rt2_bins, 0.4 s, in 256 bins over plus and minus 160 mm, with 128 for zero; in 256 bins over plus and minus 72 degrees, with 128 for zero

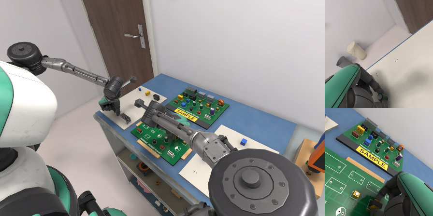R 531 -53 43, -2 4 -100, 100 -6 -2, 8, tips 15 32 124, 15 64 125, 7 45 63, -10 43 55, -22 42 51. L 460 267 43, 0 0 -100, 1 -100 0, 3, tips 15 -33 125, 16 -59 127, 7 -43 74, -10 -40 66, -21 -39 60. Base. Camera 219 -349 551, 51 57 -64, 69 -72 -10

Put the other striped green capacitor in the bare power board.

0 127 128 138 128 128 128 223 129 125 128 128 130 128 128 127 132 128 128 129 128 128 130 128 128 128 128 128 128 255 129 118 125 130 137 125 128 128 125 128 128 125 129 128 125 128 128 128
